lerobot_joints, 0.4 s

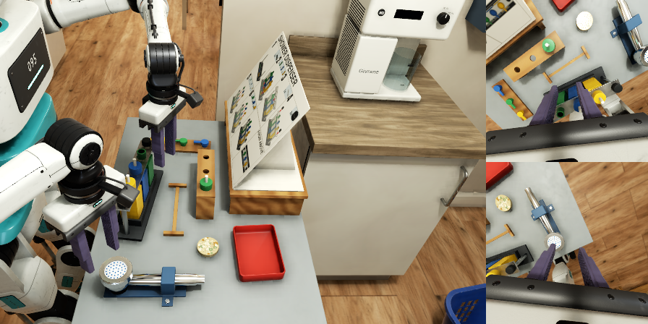R joints 119 80 -107 133 -79 96 88, 315 -321 1013, 0 0 -100, -59 -81 0, 50. L joints 107 8 -100 91 107 -83 -125, 413 -26 1004, -1 0 -100, -44 -90 0, 41. Torso joints 384. Base. Camera 481 -769 1638, 13 75 -65, 99 -8 10
{"right_j1.pos": 119.5, "right_j2.pos": 80.2, "right_j3.pos": -107.1, "right_j4.pos": 132.5, "right_j5.pos": -78.6, "right_j6.pos": 95.5, "right_j7.pos": 88.3, "right_grip.pos": 39, "left_j1.pos": 106.7, "left_j2.pos": 8.0, "left_j3.pos": -99.6, "left_j4.pos": 91.1, "left_j5.pos": 107.0, "left_j6.pos": -82.9, "left_j7.pos": -125.5, "left_grip.pos": 32, "t1.pos": 384.5, "forward.pos": 0.0, "left.pos": 0.0, "turn_left.pos": 0.0}

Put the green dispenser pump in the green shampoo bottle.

{"right_j1.pos": 119.4, "right_j2.pos": 80.3, "right_j3.pos": -107.2, "right_j4.pos": 132.6, "right_j5.pos": -78.7, "right_j6.pos": 95.4, "right_j7.pos": 88.2, "right_grip.pos": 39, "left_j1.pos": 102.4, "left_j2.pos": -0.6, "left_j3.pos": -103.9, "left_j4.pos": 65.6, "left_j5.pos": 107.4, "left_j6.pos": -83.0, "left_j7.pos": -109.7, "left_grip.pos": 37, "t1.pos": 385.5, "forward.pos": -0.1, "left.pos": 0.0, "turn_left.pos": 0.0}
